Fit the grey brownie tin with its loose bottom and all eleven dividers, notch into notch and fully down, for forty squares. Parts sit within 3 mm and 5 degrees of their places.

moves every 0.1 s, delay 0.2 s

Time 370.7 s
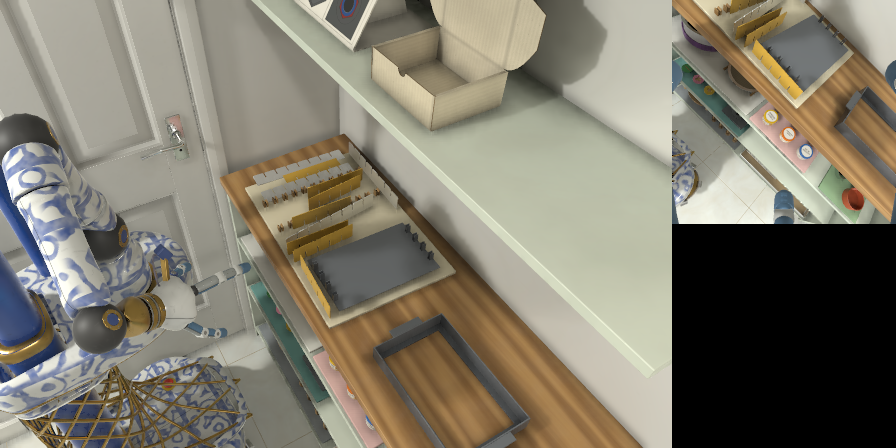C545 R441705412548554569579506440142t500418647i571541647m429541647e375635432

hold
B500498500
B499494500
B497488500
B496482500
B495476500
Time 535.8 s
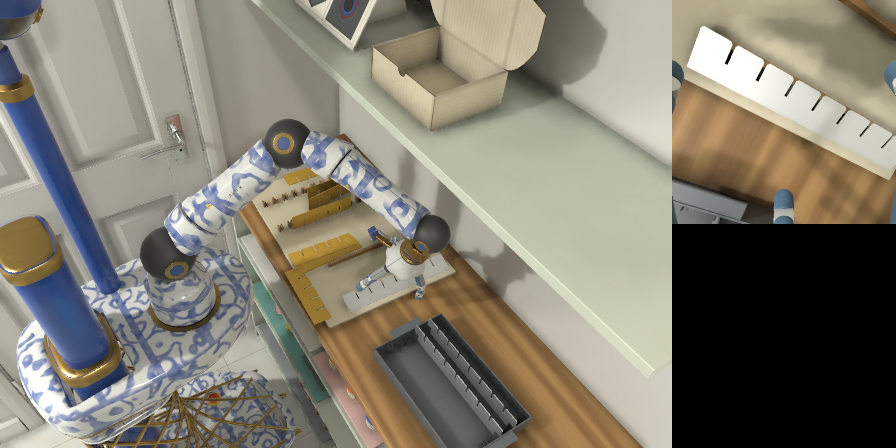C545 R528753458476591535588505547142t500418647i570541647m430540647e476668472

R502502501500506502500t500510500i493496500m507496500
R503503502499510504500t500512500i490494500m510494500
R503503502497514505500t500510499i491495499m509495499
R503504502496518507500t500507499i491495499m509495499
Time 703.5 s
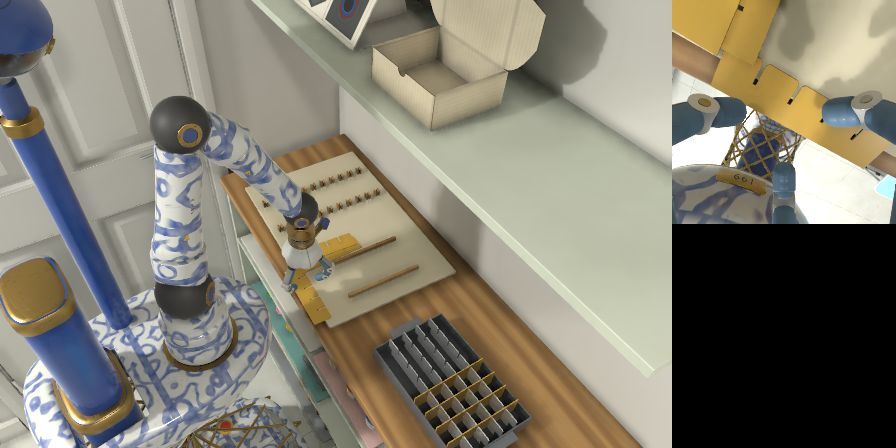C545 R477763465495599509545511411057t500464639i531519638m469518638e435635444

R499514499
R500511499
R500507500
R500506500
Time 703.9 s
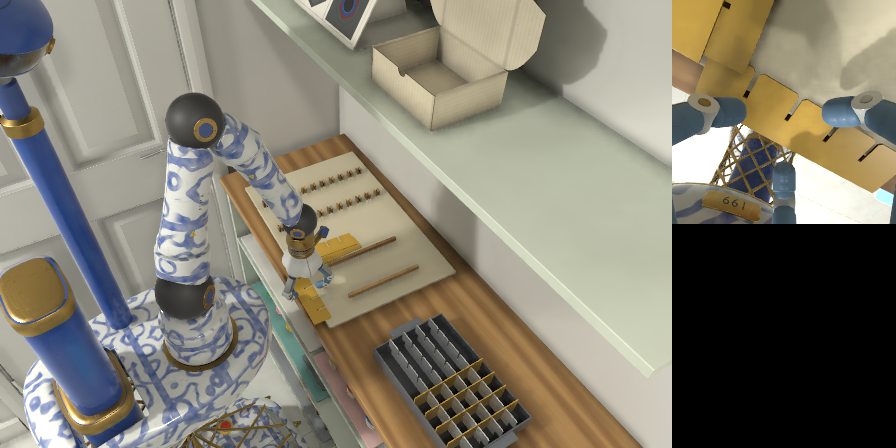C545 R477772465497599510546511412057t500464639i531519638m469518638e440638450

R500504500
R500503500
Ri501500501
hold
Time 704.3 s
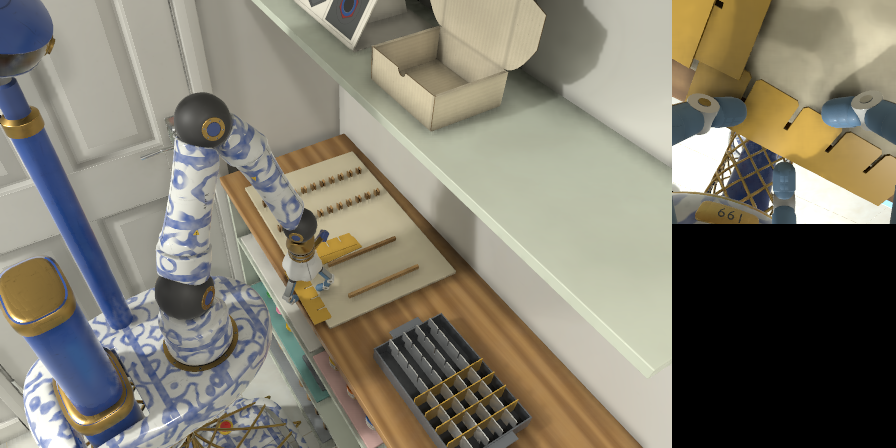C545 R477774466497599510546511412057t500464639i531518637m469518638e442639452

hold
R500502500t500503497i499500500m501499499
Rt500503498i496498499m504498499
R499504500t500504498i494497498m505497498
R499504500i495498499
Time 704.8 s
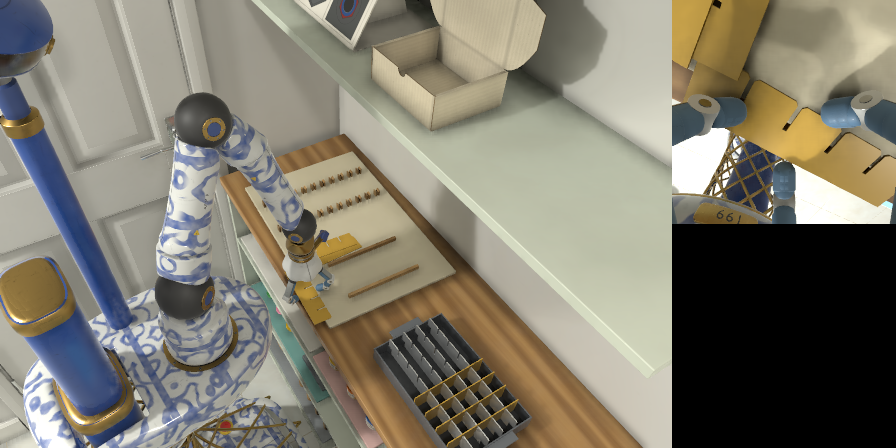C545 R477774465497599510546510412056t500464638i531518637m469518638e442639452

R498504500i495497500m503498499
R498504500t500502499i495498499m503498498
hold
Rt500502499i494498499m503498498
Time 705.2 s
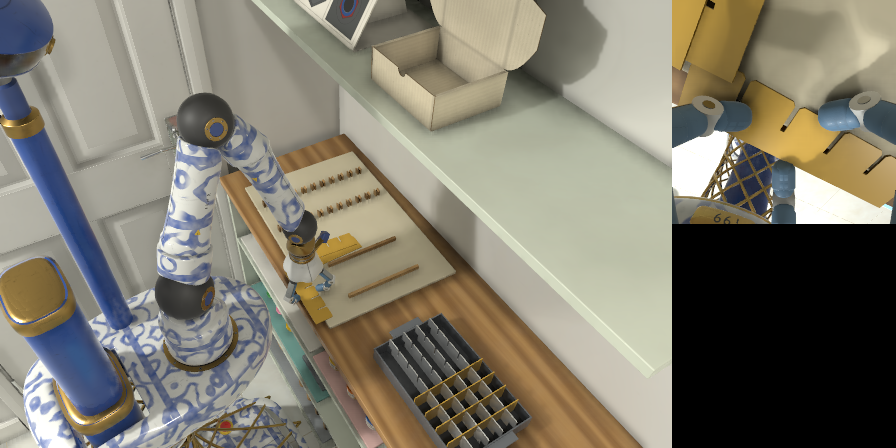C545 R477775465498599511546510412049t500468636i529516634m472516637e443640453

Rt500501499i494498499m503499498
Rt500501499i494497499m503499498
Rt500501499m503499498
Rt500501499i494498499m503499498
Rt500501499i493498498
Rt500504497i491496497m506498496
Rt500505498i490495498m507497497
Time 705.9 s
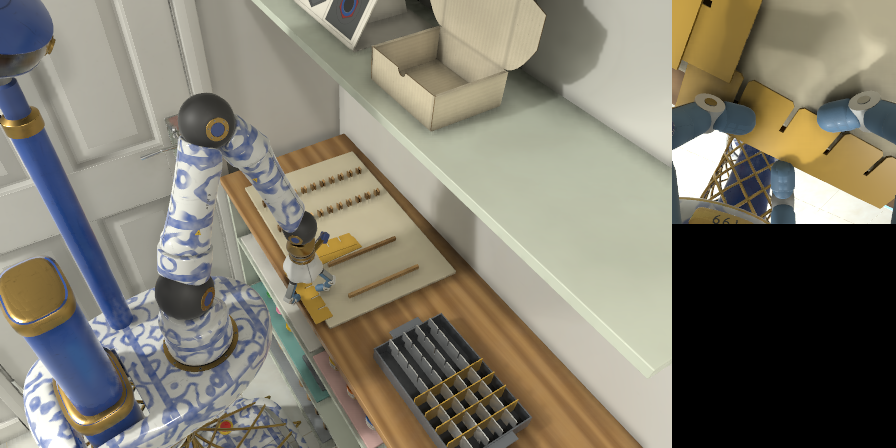C545 R477776465498599510546510412046t500471633i529515633m473514634e443640453

hold
Ri490496498m506498498
hold
hold
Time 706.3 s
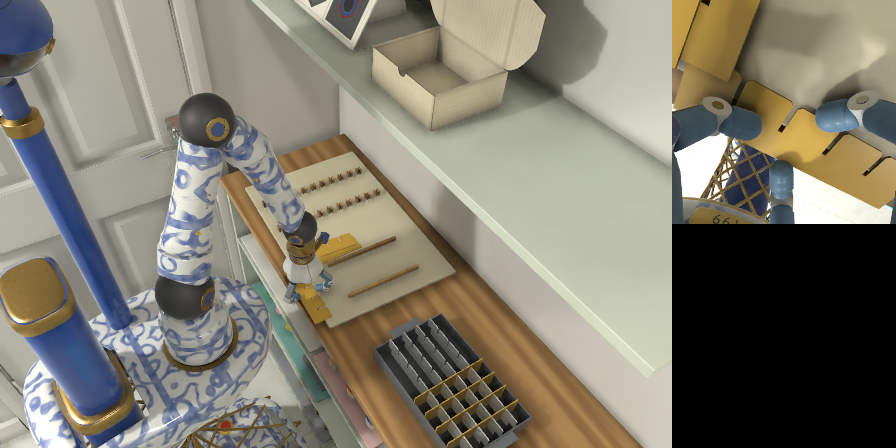C545 R477776465497599510546510412041t500476631i529515632m474513632e443640453

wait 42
R498500501
R498499501
R499499501
hold
hold
hold
hold
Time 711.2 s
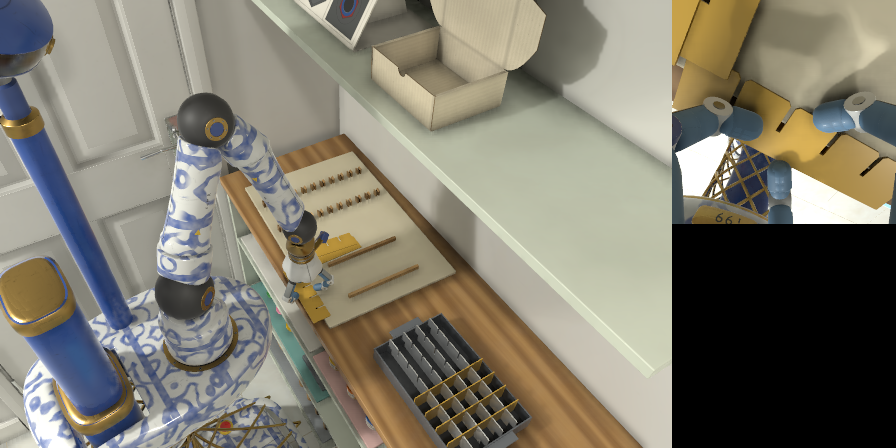C545 R477775466497599510546511412040t500476631i527514633m473512633e443640453

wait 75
R501499500
R502498500
R504498501
R505498502i491498497
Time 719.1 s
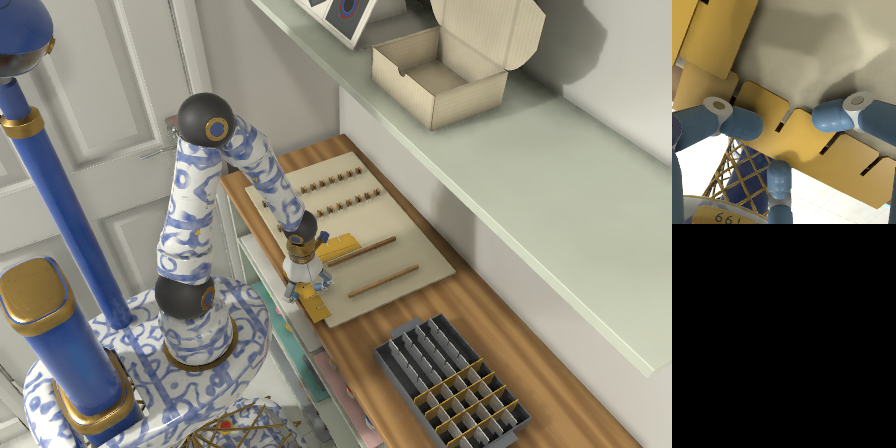C545 R477775466497599510546511412040t500476631i527513633m473512633e443640453

R507499502
R508499500
R509499495m508499497
R509499490
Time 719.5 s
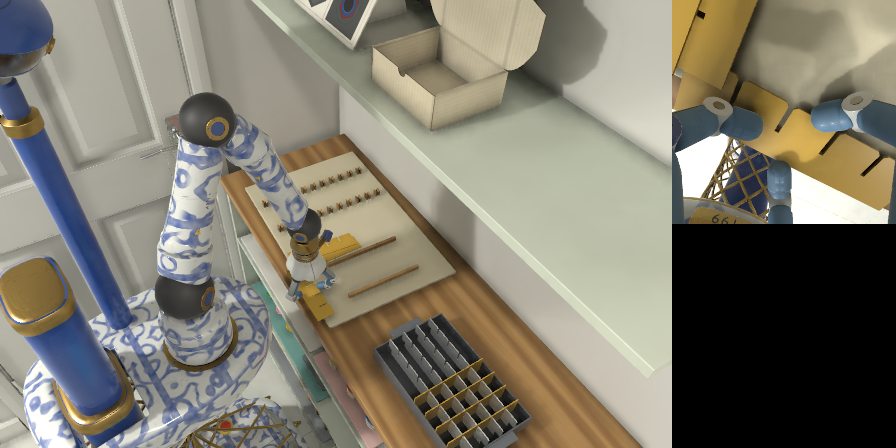C545 R479775466497599510546511412040t500476631i527513633m472512633e443640454

R509499486
R509499483
R509498482
R509497484
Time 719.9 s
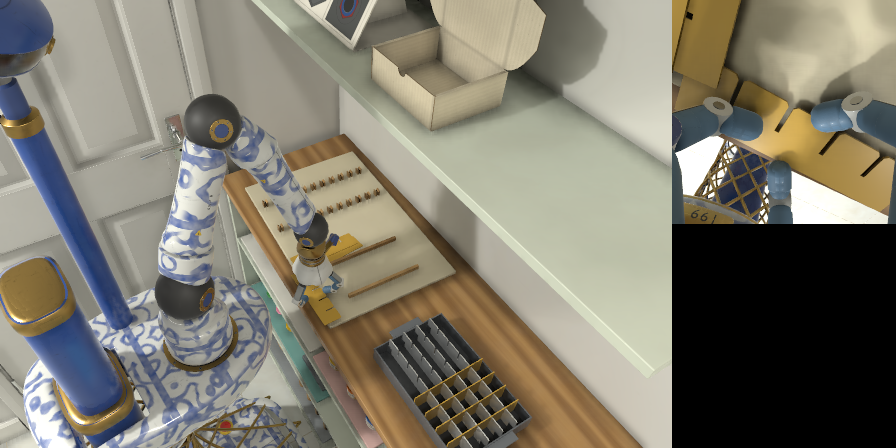C545 R483775462496599511546511412040t500476631i527513633m472512633e446641453

R507495488
R504494492499500500500
R502492496
R501491499
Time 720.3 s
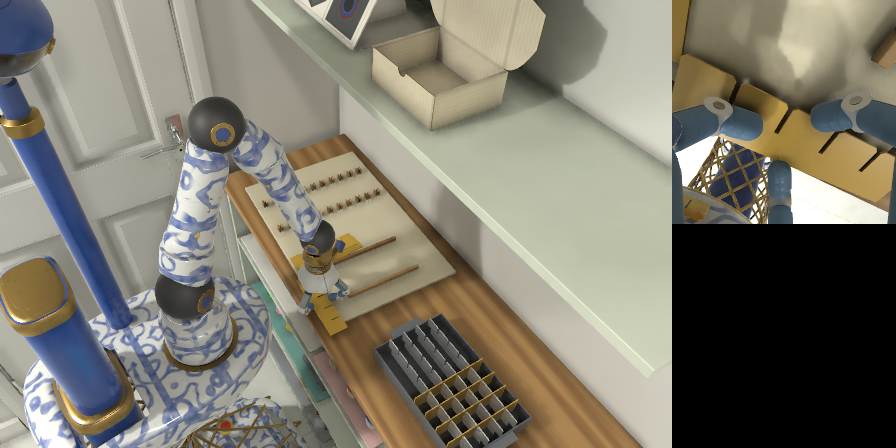C545 R486773456496599511546511412040t500476631i527512633m473512633e448640450

R500494500
hold
hold
hold
